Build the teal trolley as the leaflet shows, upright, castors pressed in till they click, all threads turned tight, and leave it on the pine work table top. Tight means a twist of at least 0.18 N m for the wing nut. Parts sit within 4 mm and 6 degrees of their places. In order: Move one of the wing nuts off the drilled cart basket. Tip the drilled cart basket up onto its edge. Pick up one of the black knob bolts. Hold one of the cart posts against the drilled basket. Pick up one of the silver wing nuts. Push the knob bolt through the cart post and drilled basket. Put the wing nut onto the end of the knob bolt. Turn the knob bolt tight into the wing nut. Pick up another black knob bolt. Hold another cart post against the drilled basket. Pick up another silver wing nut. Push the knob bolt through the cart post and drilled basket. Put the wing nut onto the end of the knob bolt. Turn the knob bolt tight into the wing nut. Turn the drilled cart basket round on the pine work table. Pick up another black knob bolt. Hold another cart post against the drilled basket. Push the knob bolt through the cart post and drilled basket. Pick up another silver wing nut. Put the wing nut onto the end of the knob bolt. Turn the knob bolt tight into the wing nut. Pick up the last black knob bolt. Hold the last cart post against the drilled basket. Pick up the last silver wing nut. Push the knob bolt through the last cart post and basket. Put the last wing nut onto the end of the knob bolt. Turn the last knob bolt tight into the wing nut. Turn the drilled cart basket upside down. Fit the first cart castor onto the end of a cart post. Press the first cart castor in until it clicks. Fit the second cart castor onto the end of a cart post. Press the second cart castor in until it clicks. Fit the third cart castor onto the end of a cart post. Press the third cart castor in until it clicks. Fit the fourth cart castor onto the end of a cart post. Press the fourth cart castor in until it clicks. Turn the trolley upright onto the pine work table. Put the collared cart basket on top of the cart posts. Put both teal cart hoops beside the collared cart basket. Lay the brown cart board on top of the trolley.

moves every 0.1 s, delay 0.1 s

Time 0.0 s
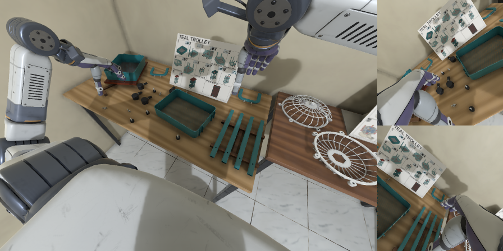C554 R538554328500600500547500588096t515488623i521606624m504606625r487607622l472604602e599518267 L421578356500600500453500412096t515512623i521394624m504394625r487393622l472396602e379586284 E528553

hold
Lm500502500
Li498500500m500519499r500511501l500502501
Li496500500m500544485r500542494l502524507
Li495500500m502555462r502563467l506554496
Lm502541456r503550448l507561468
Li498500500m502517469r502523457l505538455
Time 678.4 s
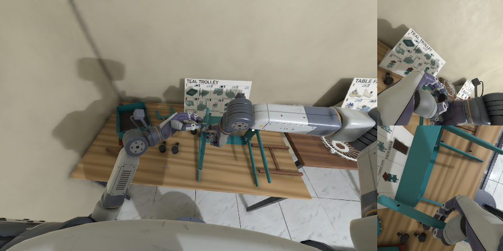C550 R517613330430558541560579491016t515529624i524560626m506561625r490543556l478542551e612559291 L507587323600503492492486401014t515469624i524440625m506439625r490457555l478458550e425635246 E505549

R481533503505496502500
R493526503504498501500 Lt502489497
R504520502
R509515501
R509510501
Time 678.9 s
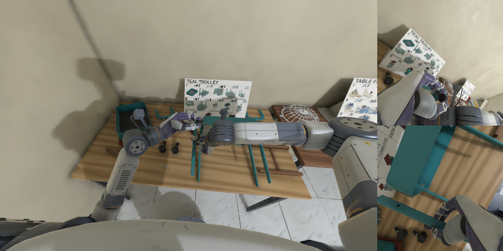C550 R508629331425553540559581503016t515529624i524560626m506561625r490543556l478542551e606570293 L507587323600503492492486401014t516469624i524440625m506439625r490457555l478458550e425635246 E505549

R506506500500500500500
R503503500
hold
hold
hold
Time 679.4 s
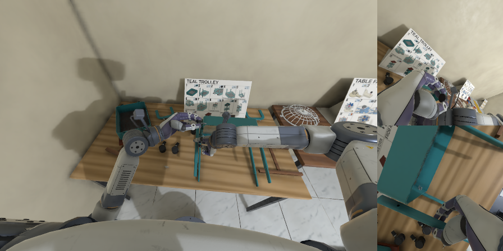C550 R511633332425553540558581503016t515529624i524560626m506561625r490543556l478542551e608571291 L507587323600503492492486401014t516469624i524440625m506439625r490457555l478458550e425635246 E505549

L499505504498500500500
L497510509496500501500
L493519517493501501500
L491527523489501501500
L489534529487500502500
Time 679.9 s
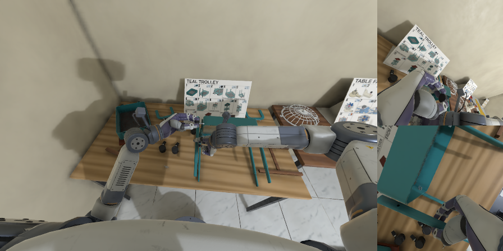C550 R511633332425553540558581503016t515529624i524560626m506561625r490543556l478542551e608571291 L505595330599503490491475403014t516469624i524440625m506439625r490457555l478458550e423634249 E505549

L489536531486500502500
L488537532485500502500
L488538532485499502500
L488538532485497502500
L488538531485496502500
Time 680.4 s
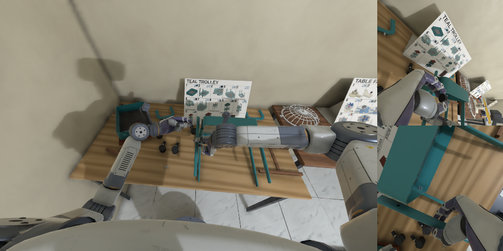C550 R511633332425553540559581503016t515529624i524560626m506561625r490543556l478542551e608571291 L499615347600503491494450414014t516469624i524440625m506439625r490457555l478458550e421631257 E505549

L489534529487496501500
L491530526489497501500
L494522518492497501500
L496514511495498501500
L498506505497499500500
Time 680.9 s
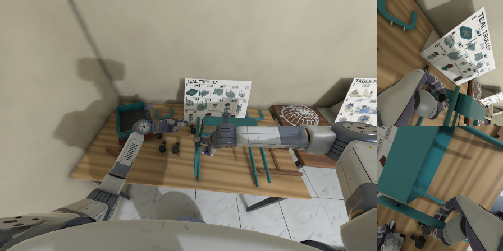C550 R511633332425553540559581503016t515529624i524560626m506561625r490543556l478542551e608571291 L494629359600503495498435424014t516469624i524440625m506439625r490457555l478458550e422630263 E505549

hold
L500500500
hold
hold
R502500500
R503500500499500500500
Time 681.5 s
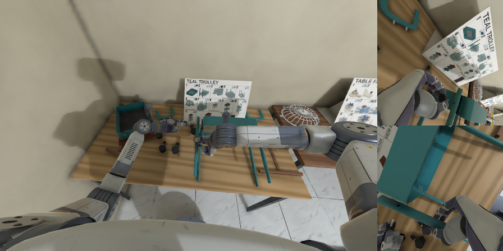C550 R511633332425553540558581503016t515529624i524560626m506561625r490543556l478542551e608571291 L494630360600503495499434425014t516469624i524440625m506439625r490457555l478458550e423629264 E505549

R505499500498500500500
R506499500498500501500 Lt500489497
R506500500
R505500499499500500500
R505500499
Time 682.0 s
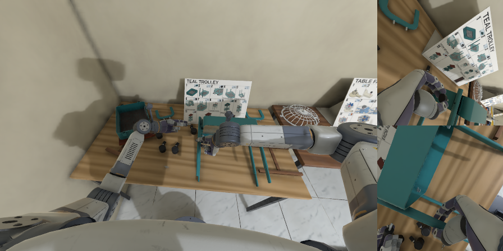C550 R514633332425553539558582501016t515529624i524560626m506561625r490543556l478542551e610571290 L494630360600503496499434425014t515469624i524440625m506439625r490457555l478458550e423629264 E505549

R504500500
R503500500
R501500500499500500500
R500501500e499496502 L501500500
R500501500499500500500 L503500500
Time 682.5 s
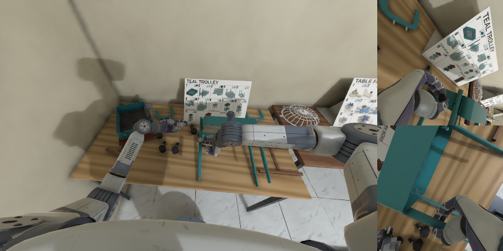C550 R515633332425554538558581500016t515529624i524560626m506561625r490543556l478542551e611569289 L494630360600503496499434425014t515469624i524440625m506439625r490457555l478458550e423630264 E505549

R500501500499499502500 L507500500
R501501500499499505500 L511500499500501500500
R502501500500499509500 L513500499500502500500
R502501500501499511500t504512497i498491497 L512500499
R502502500501499512500 L510500500500501500500
